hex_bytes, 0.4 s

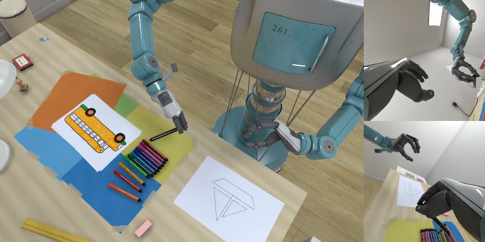R -17 734 455, 29 94 -20, 37 -30 -88, 6, tips 19 35 124, 21 57 126, 4 56 125. L 174 658 364, -96 23 -17, 27 92 -28, 34, tips 15 -22 124, 21 -71 125, 4 -71 125. Camera 875, -2 84 54, 100 2 0

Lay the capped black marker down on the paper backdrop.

68353F9259436D2B29FFF80080080080080080080080080081480A80D8117F0806A4C800800800800800800800800800
